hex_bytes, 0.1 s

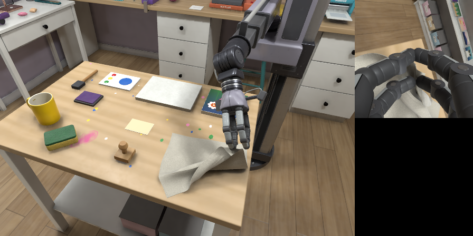R 174 467 427, 8 59 -80, -49 -68 -55, 0, tips 18 -3 146, 18 6 147, -18 10 146, -18 -6 145. Camera 1340, 1 66 75, 100 -1 0

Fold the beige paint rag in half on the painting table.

7EC7A47E083D7DA8DBFFF800800800800800800800800800800800800
